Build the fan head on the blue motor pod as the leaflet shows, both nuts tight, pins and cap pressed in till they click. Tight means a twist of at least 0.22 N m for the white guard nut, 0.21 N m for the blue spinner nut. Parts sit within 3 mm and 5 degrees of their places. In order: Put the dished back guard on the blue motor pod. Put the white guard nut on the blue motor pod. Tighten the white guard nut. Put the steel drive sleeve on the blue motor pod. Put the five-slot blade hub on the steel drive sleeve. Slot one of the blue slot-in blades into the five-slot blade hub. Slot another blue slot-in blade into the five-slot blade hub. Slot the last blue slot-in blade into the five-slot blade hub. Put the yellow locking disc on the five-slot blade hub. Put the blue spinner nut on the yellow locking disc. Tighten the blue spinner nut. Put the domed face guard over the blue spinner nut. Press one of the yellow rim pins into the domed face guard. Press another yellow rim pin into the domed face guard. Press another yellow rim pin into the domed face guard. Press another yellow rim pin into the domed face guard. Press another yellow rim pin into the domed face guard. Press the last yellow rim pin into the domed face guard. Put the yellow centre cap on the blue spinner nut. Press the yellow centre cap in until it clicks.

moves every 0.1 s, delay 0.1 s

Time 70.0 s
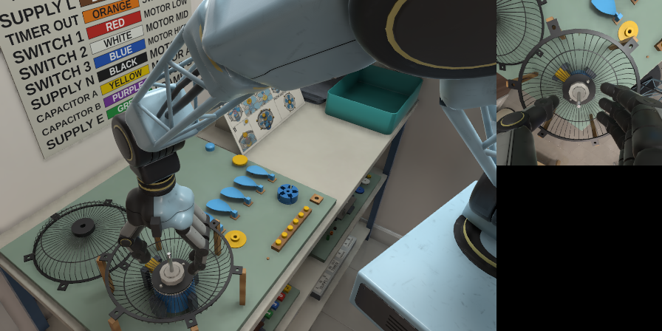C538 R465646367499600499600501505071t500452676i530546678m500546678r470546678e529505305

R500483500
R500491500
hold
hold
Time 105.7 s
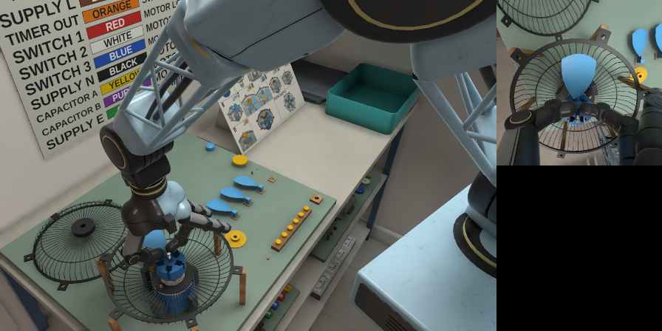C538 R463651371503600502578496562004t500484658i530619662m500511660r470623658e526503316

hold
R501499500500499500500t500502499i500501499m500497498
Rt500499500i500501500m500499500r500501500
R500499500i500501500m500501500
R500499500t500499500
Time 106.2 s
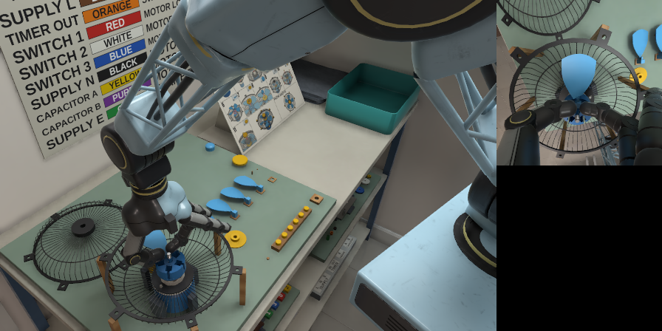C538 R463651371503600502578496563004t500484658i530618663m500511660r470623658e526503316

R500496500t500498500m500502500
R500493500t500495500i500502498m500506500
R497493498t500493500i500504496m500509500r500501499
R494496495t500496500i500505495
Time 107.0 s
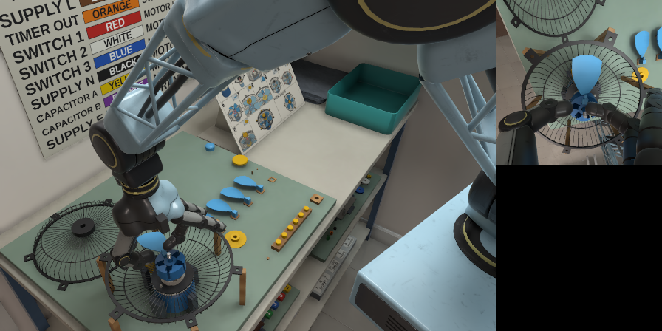C538 R460649368503600502578496563020t500477658i530621661m500520660r470624657e526503314

R500508501
R501507501i500503497
Ri500505496
R500500500
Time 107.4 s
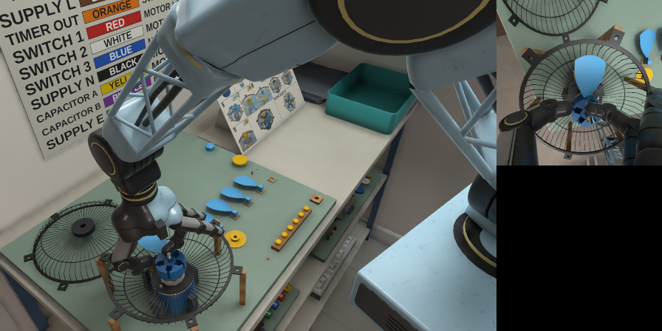C538 R459652368503600502578496563020t500477658i530621660m500520659r470624657e524505314

R500493500i500503497
R501484501m500501501
R506476509
R512474518500499500500
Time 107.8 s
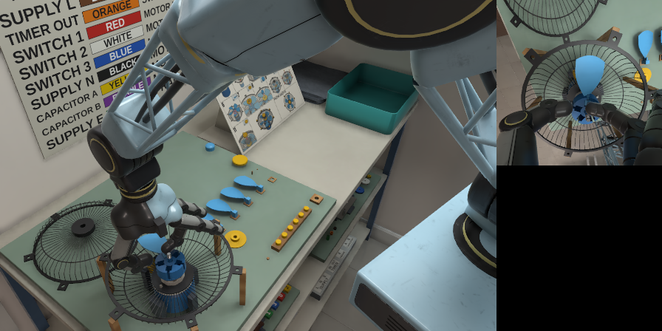C538 R459649368503600502578496563020t500477658i530625657m500520660r470624657e526504314

R521482532500497500500e512485516
R529492544500496500500e507487524
R532502550500495500500e501490530
R533508552500495500500e497494534
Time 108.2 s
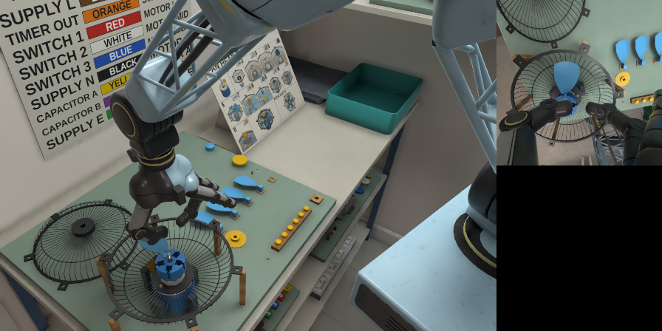C538 R467642381502600502575497566020t500477658i530625657m500521660r470624657e531497322

R534511551500495500500e495497535
R534511551500495500500
R534511551500496500500
R534512551500496500500
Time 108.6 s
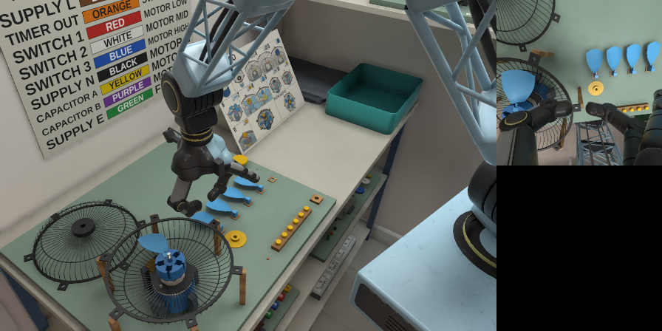C538 R481646403502600502570498572020t500477658i530625657m500521660r470624657e529495337

R533512551500495500500
R533512551500495500500
R534513551501496500500e495506540
R533514550501496500500e496508541
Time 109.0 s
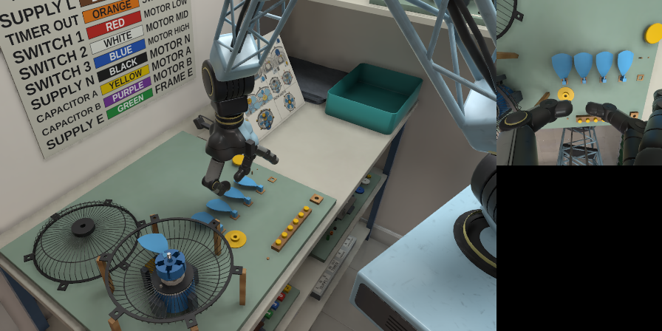C538 R495651425501600501564498576020t500477658i530625657m500521660r470624657e527495356

R532518548500496500500e496511545
R529523545500496500500
R522528535501497500500
R515530523501498500500
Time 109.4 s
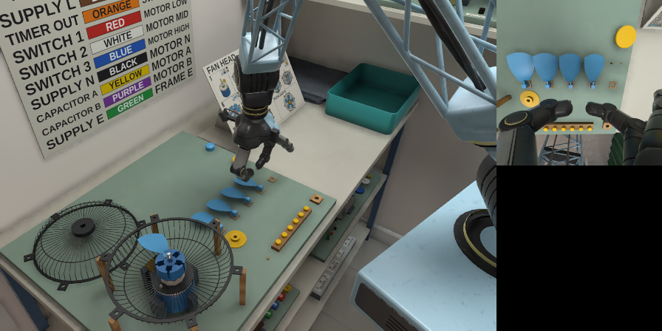C538 R508659446501600501560498580020t500477658i530625657m500521660r470624657e525500375

R509526511
R504520505
R501510501
R500504500
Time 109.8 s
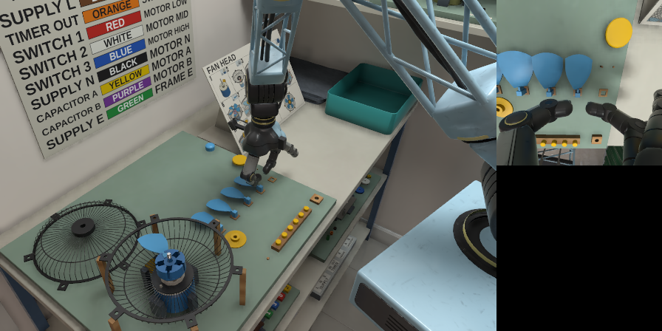C538 R512671453501600502558498581020t500477658i530625657m500521660r470624657e522507387

hold
hold
R500507500
R500516500
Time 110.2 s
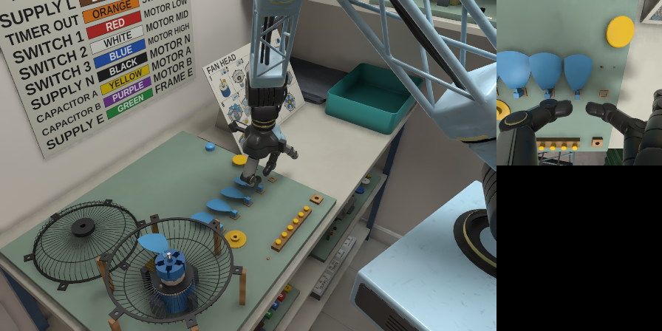C538 R512671453501600502558497581020t500477658i530625657m500521660r470624657e522507387

R499519500
R499515500
R501508499
hold
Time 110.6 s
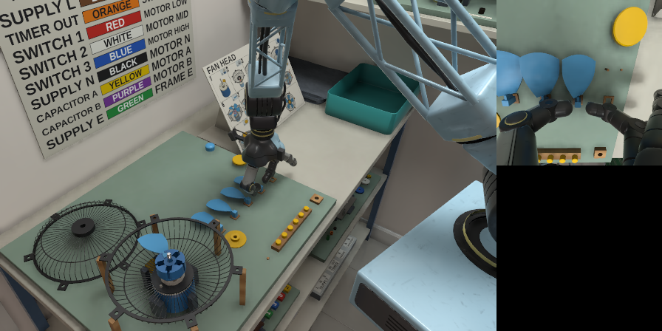C538 R512678453501600502558497581020t500477658i530625657m500521660r470624657e520511391

R500500500
hold
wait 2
R500501500t500504500m500497500
Rt500505500m500495500
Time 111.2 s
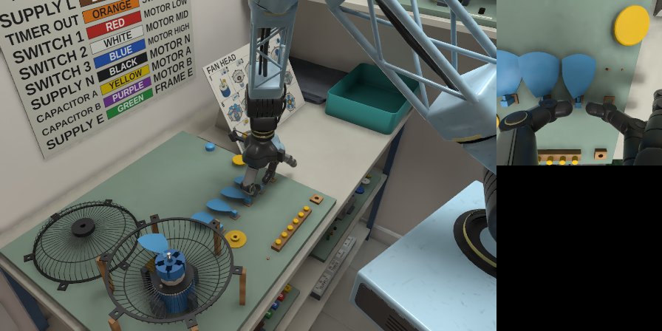C538 R512679453501600502558497581020t500477658i530625657m500521660r470624657e520511391

Rt500505500m500495500
Rt500504500m500495500
Rt500503500m500495500
Rt500503500m500495500
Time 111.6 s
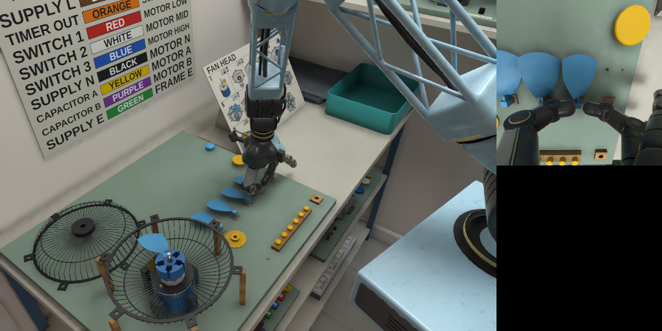C538 R512679453501600502558497581010t500482658i530625657m500515660r470624657e520511391

Rt500504500m500495500
Rt500499500m500498500
Rt500501498i500498501m500497498r500499501
Rt500502498i500494505m500495497r500494505
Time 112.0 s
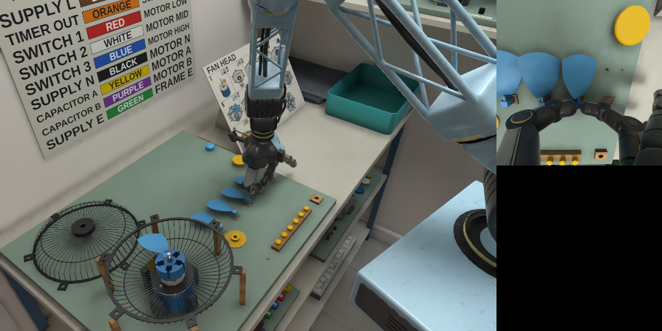C538 R512679453501600502558497581004t500484659i530625657m500512661r470624657e520511391

Ri500493506r500493506
Rt500504499m500495498r500492506
Rt500504498i500492506m500494497r500492506
Ri500492506m500493497r500492506
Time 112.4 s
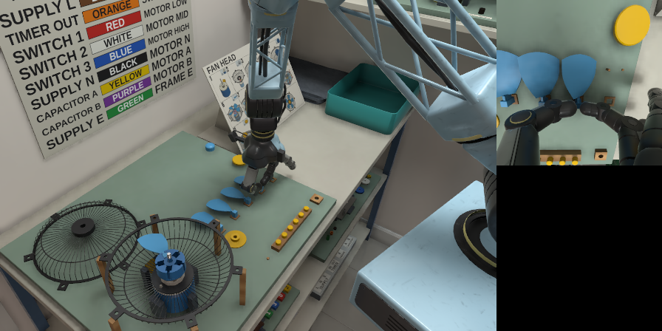C538 R512679453501600502558497581004t500484658i530618662m500511660r470618663e520511391

Rt500505497i500505496m500493496r500506496
Ri500506496r500506496
Rr500505496
Ri500505496r500502498
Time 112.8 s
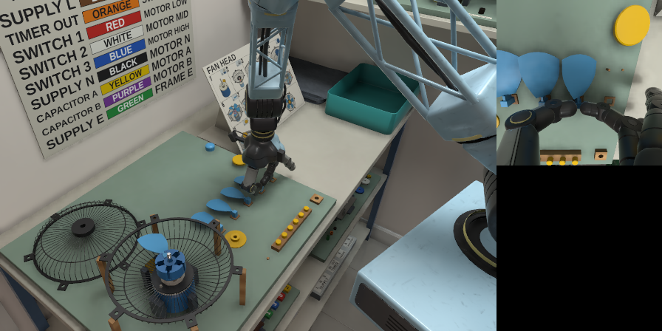C538 R512679453501600502558497581004t500484658i530619662m500511660r470618663e520511391

Ri500502498r500502498
Ri500502498r500502498
Ri500502498r500502498
hold
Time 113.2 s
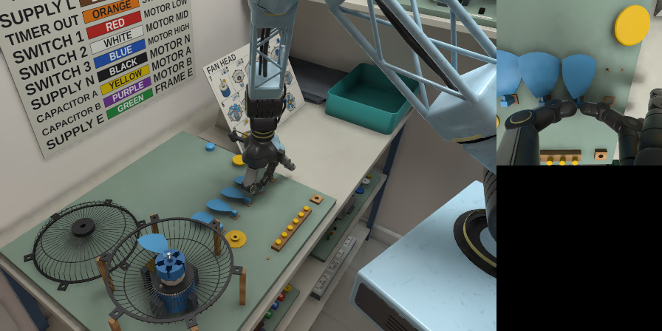C538 R512679453501600502558497581004t500484658i530622659m500511660r470615665e520511391

hold
hold
R500493499
R499484497
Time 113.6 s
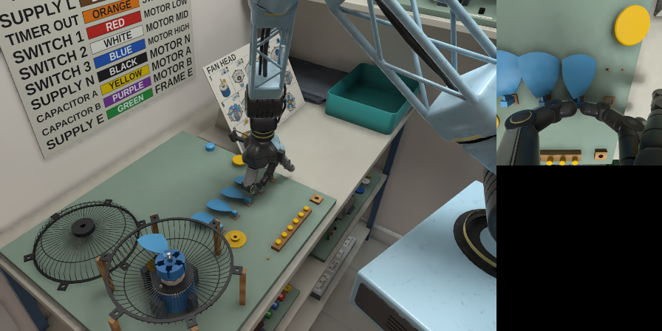C538 R512679453501600502558497581004t500484658i530624658m500511660r470613666e520511391

R493475488500496500500
R486471477500492500500
R478470465500489500500e507479459
R474471457500486500500e507480455
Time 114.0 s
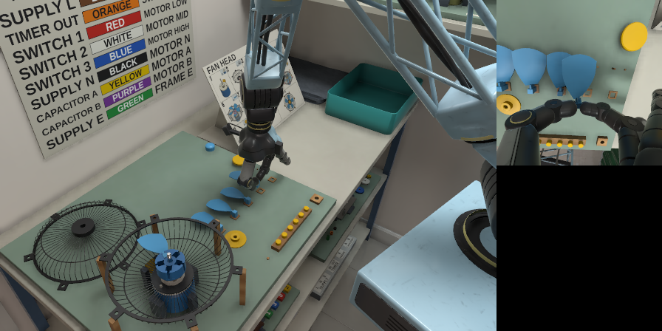C538 R508668446500600503552497585004t500484658i530624658m500511660r470613666e523505383

R471473453500484499500e509481456
R471474452500484499500e512482459
R471474453499484500500e514484461
R471474452499484500500e515485463
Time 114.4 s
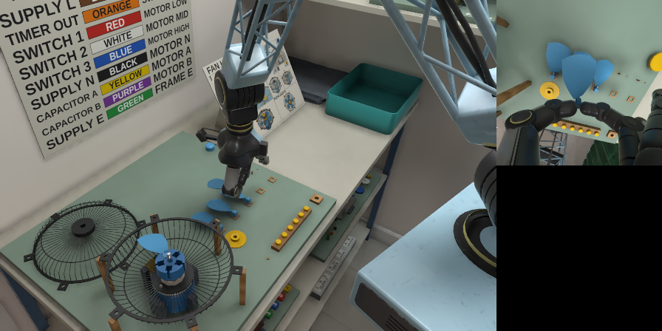C538 R496656426500600503531497595004t500484658i530624658m500511660r470613666e528496364

R471475452500484500500
R470475452500485500500
R471474453499485500500
R471474453499484499500
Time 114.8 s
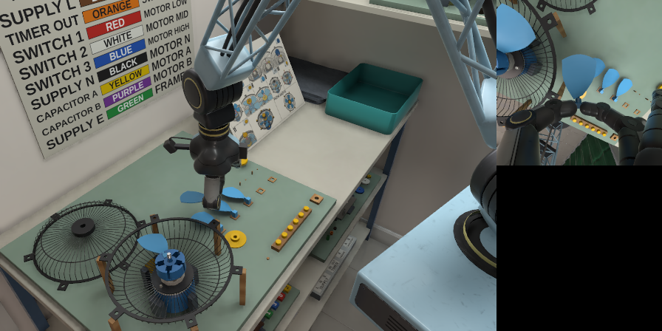C538 R484645405499600503508497600004t500484658i530624658m500511660r470613666e535489349

R471474453500484499500
R470476452500484500500
R470480451499484500500
R471486453499484500500
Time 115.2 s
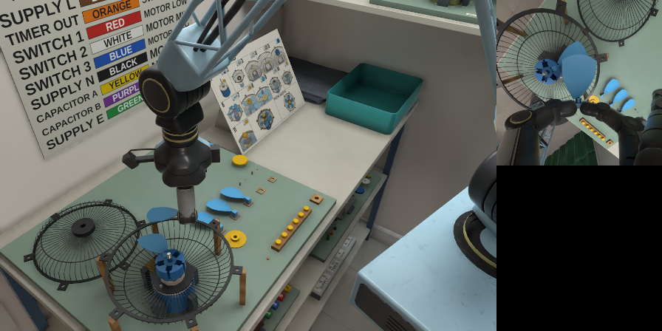C538 R470634382499600503481497598004t500484658i530624658m500511660r470613666e543485338

R475499458499486500500e496505485
R480511467499489500500
R487524479499493500500
R493531490500497501500
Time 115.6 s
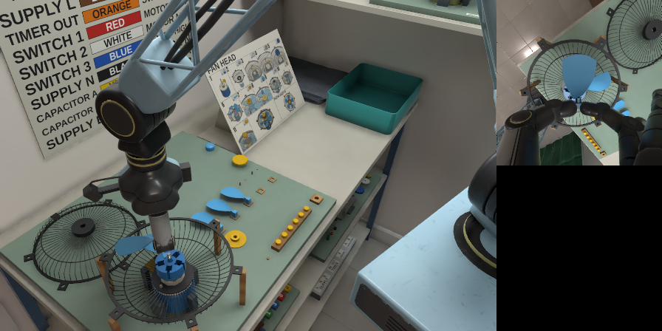C538 R462636367499600503466497594004t500484658i530624658m500511660r470613666e541487333

R498528497500499501500
R500519499
R501510500
hold
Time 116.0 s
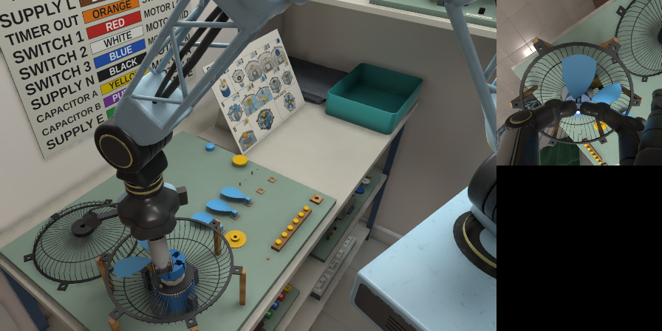C538 R461646366499600503464497593004t500484658i530624658m500511660r470613666e534492332

hold
hold
R500502501500501500500
R500505501500503501500
R500506501
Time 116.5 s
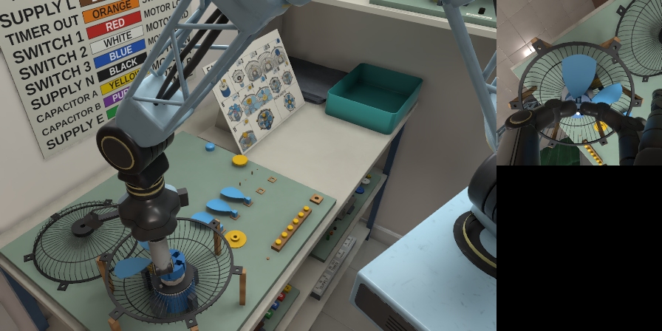C538 R461647366498600503465497594004t500484658i530624658m500511660r470613666e533493332

R501504500
R501502500
hold
hold
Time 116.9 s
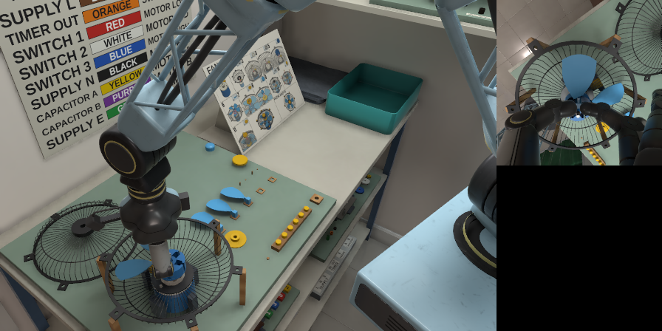C538 R461648366497600503467497594004t500484658i530624658m500511660r470613666e532493332

hold
R500502500500499500500
R500505500
R500507500500498500500
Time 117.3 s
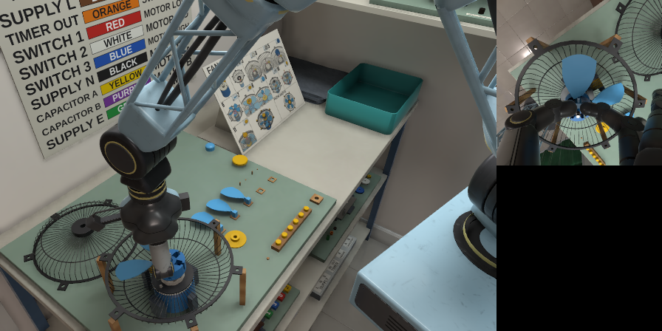C538 R461649366497600503466497594004t500484658i530624658m500511660r470613666e532494332

R500506500
R500503500
hold
hold
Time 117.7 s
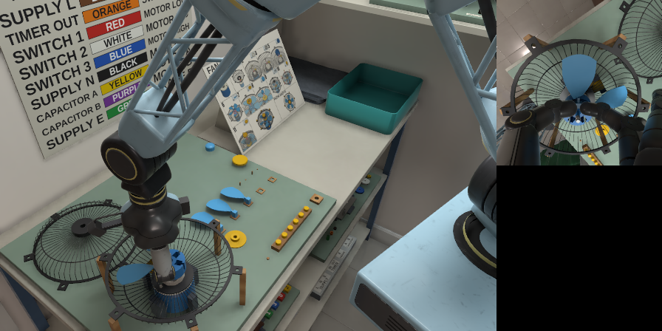C538 R461651366498600503464497593004t500484658i530624658m500511660r470613666e531495333

Rt500504498i500502498m500495497r500502499
R501499500t500501499i500501499m500498499r500501499
Rt500499500i500499500m500501500r500501500
R500498500i500499501
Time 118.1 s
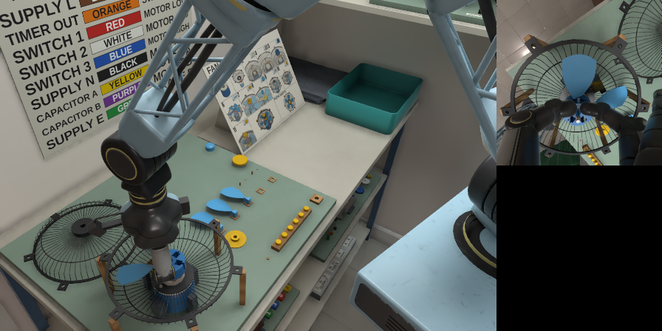C538 R461651366497600503464497593004t500484658i530625657m500511660r470614666e531494333

R500496501t500498500m500502500r500499501
R500493500t500496500m500505500r500503497
R502493496t500493500m500508500r500507494
R503496492t500495500i500501500m500507500r500506496
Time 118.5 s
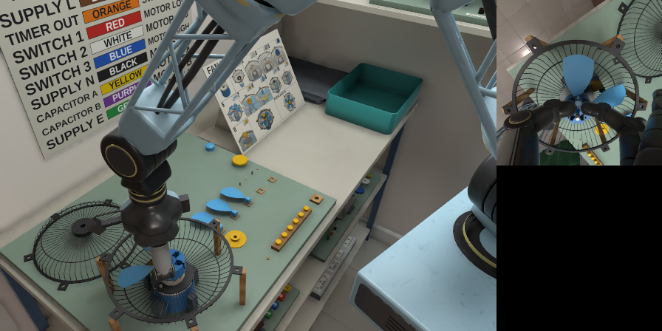C538 R461649366497600503465497593010t500481658i530624658m500515660r470614666e532493332

R504499490
R504502490r500505495
R503505494r500507494
R502508498
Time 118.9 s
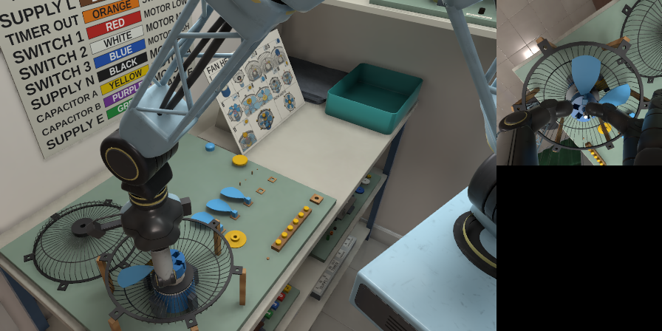C538 R462649362497600503464496593019t500478658i530624658m500520660r470619662e534493331

R500509500i500501499
R500507501
hold
R501500500i500502498
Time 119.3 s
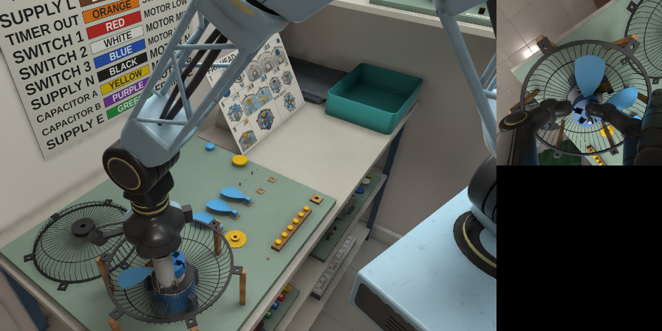C538 R462652362497600503464497593019t500477658i530623658m500520659r470625657e532494331

R501493500m500501501
R501484501
R502472504499501500500
R505466509499503500500e521485500
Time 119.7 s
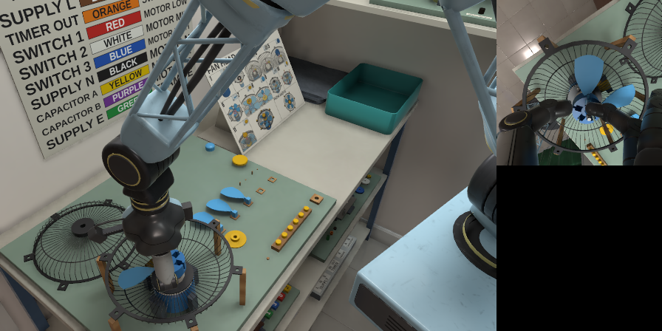C538 R463649362497600503464497593020t500477658i530623659m500520660r470625657e534492331

R511470520500507499500e520486502
R518479531500512499500e515489509
R523492544500516499500e507493514
R527502551500518500500e499498517
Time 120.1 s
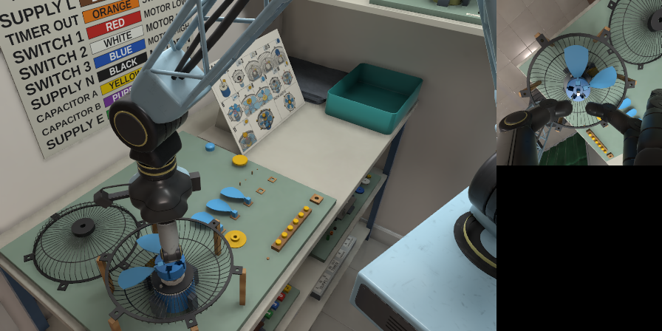C538 R467637370498600502474497597020t500477658i530623659m500520660r470625657e542486333

R528511552500518500500
R528516552500518499500
R528518552500519499500
R528518551501519500500
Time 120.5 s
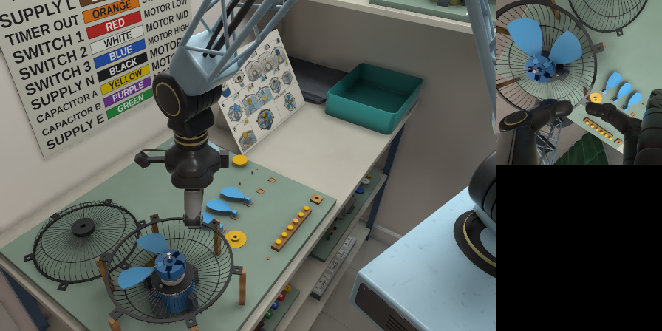C538 R478641392499600502501498600020t500477658i530623659m500520660r470625657e540487341

R528517551501518500500
R528517551501518500500
R527519551500518500500e483514527
R527521549500518500500e481516529
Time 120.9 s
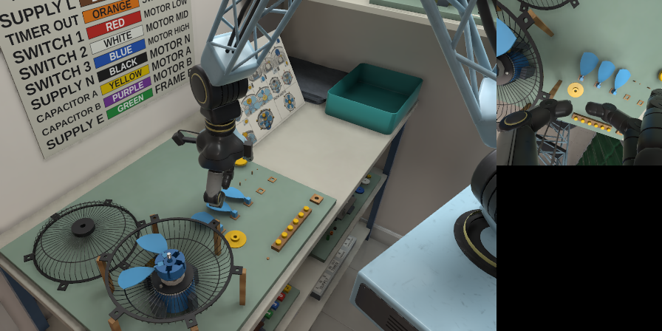C538 R490648414500600502528498596020t500477658i530623659m500520660r470625657e534490353

R526524546500517500500
R523528542501515500500
R518532532501511500500
R512531521501508500500
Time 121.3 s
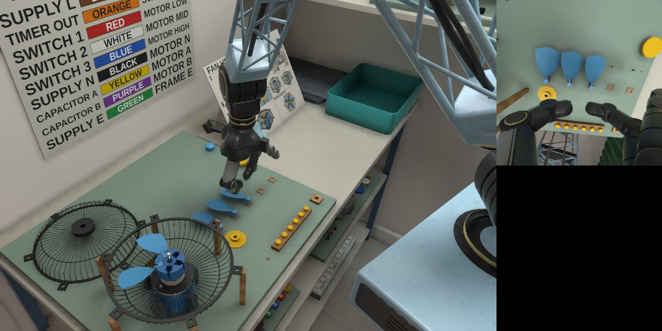C538 R500659434501600502551498586020t500477658i530623659m500520660r470625657e525498367

R506526511
R503519505500502500500
R501510501
R500504500
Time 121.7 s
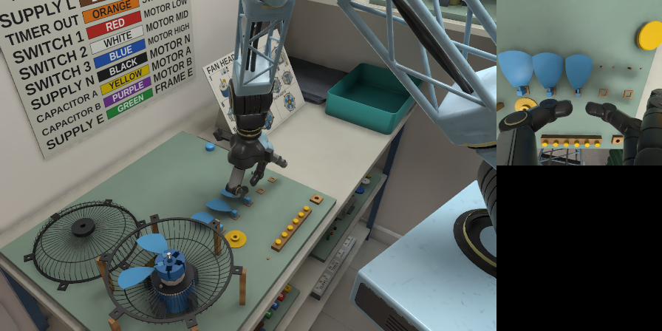C538 R503670440501600502558498582020t500477658i530623659m500520660r470625657e520506376

hold
hold
R500504500
R500510499
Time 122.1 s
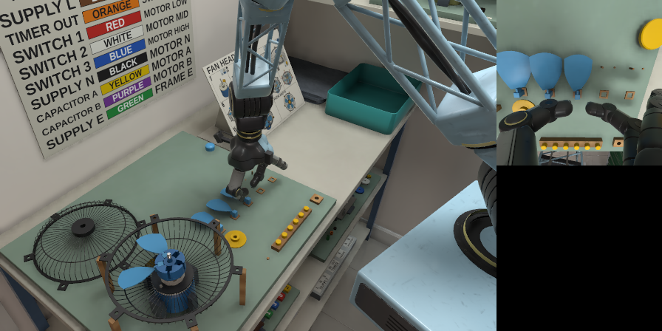C538 R503671440501600502558498581020t500477658i530623659m500520660r470625657e519506377

R500513500
R500513500
R500512500
R500510500
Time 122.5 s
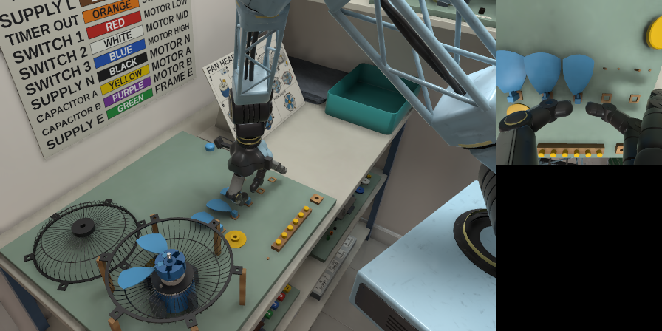C538 R503676440501600502558498581020t500477658i530623659m500520660r470625657e517509380

R500505500
hold
hold
R500500500
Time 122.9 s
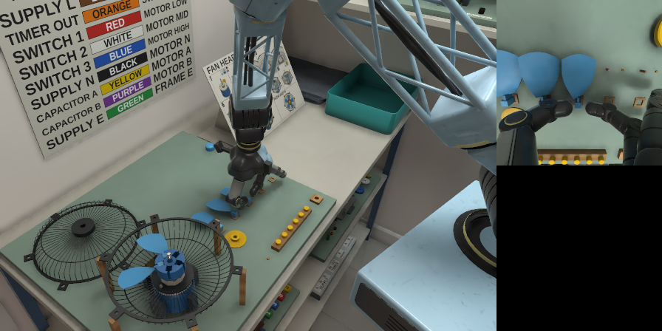C538 R503679440501600502558498581020t500477658i530623659m500520660r470625657e516510381

Rt500502500i500502498m500498500
R501501500t500505500m500495500
Rt500505500m500495500
Rt500504500m500495500
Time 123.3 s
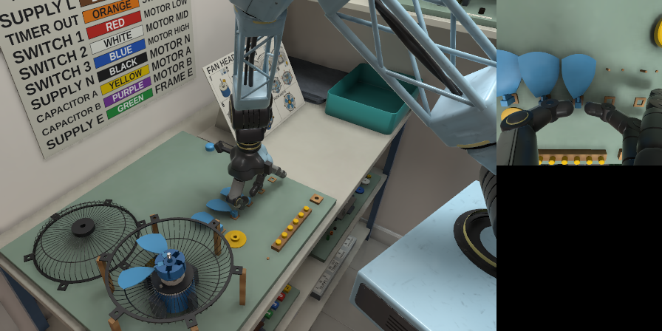C538 R503679440501600502558498581014t500480658i530622659m500517660r470625657e516511382

Rt500503500m500495500
Rt500503500m500495500
Rt500504500m500495500
R500500500t500504500m500495500
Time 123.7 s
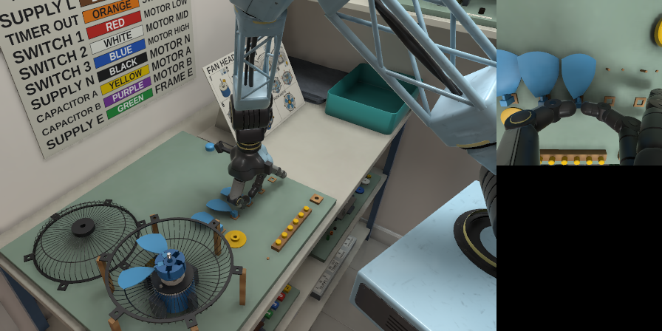C538 R503679440501600502558498581005t500483658i530622659m500512660r470625657e516511382

Rt500500499m500498499
Rt500502497i500500499m500495496r500497503
Ri500498502r500494505
Rt500504498i500497502m500494497r500494505
